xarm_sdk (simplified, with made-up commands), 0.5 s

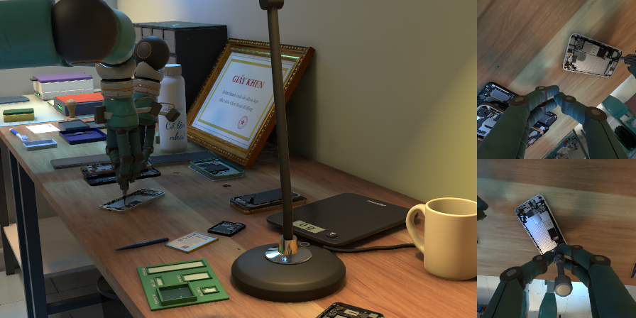R 499 -99 67, 0 0 -100, 14 -99 0, 4, tips 0 -11 145, 12 11 146, -12 11 146. L 555 29 49, -29 -12 -95, -70 -65 29, 0, tips 0 4 145, 12 -4 146, -12 -5 146. Base. Camera 172 -1256 391, 43 87 -25, 90 -45 -2
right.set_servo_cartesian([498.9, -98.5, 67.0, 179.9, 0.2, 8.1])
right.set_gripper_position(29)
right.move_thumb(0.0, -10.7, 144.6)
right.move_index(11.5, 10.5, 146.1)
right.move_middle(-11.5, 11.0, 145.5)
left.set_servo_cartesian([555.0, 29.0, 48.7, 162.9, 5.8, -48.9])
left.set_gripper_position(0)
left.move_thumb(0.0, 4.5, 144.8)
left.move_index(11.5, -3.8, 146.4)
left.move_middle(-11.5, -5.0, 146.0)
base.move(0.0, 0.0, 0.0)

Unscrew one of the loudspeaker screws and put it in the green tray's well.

right.set_servo_cartesian([499.0, -98.4, 63.0, 179.9, 0.2, 8.1])
right.set_gripper_position(0)
right.move_thumb(0.0, 9.2, 134.6)
right.move_index(11.5, -5.4, 139.0)
right.move_middle(-11.5, -6.8, 137.4)
left.set_servo_cartesian([555.1, 29.0, 48.6, 162.9, 5.8, -48.9])
left.move_thumb(0.0, 2.2, 143.8)
left.move_index(11.5, -1.4, 145.3)
left.move_middle(-11.5, -4.0, 145.7)
base.move(0.2, 0.0, 0.0)
